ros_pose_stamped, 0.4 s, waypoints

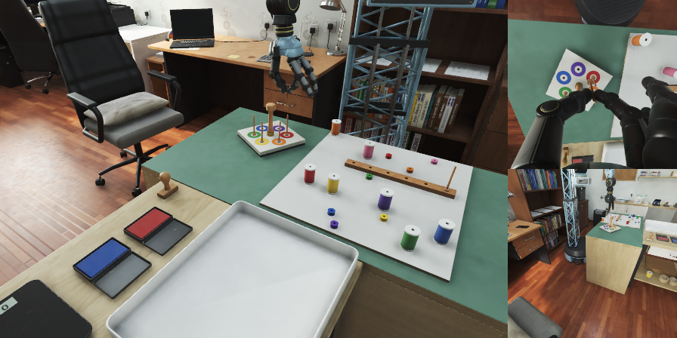R 429 -358 980, 3 9 -100, 33 94 9, 0, tips 0 -11 175, 30 94 176, 0 12 178, -30 107 171. Base. Camera 1555 -166 1390, -80 -23 -56, -26 96 -2
pose: {position: {x: 0.4290, y: -0.3583, z: 0.9796}, orientation: {x: 0.167, y: 0.985, z: 0.047, w: 0.008}}
gripper: {position: 0.0000}
thumb: {thumb_x: 0.0000, thumb_y: -0.0112, thumb_z: 0.1753}
index: {index_x: 0.0303, index_y: 0.0940, index_z: 0.1760}
middle: {middle_x: 0.0000, middle_y: 0.0115, middle_z: 0.1776}
ring: {ring_x: -0.0303, ring_y: 0.1068, ring_z: 0.1711}
base: {forward: 0.0000, left: 0.0000, turn_left: 0.000}

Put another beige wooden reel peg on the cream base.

pose: {position: {x: 0.4134, y: -0.3894, z: 0.9104}, orientation: {x: 0.150, y: 0.988, z: 0.045, w: 0.003}}
thumb: {thumb_x: 0.0000, thumb_y: 0.0004, thumb_z: 0.1704}
index: {index_x: 0.0303, index_y: 0.0941, index_z: 0.1759}
middle: {middle_x: 0.0000, middle_y: -0.0061, middle_z: 0.1694}
ring: {ring_x: -0.0303, ring_y: 0.1083, ring_z: 0.1700}
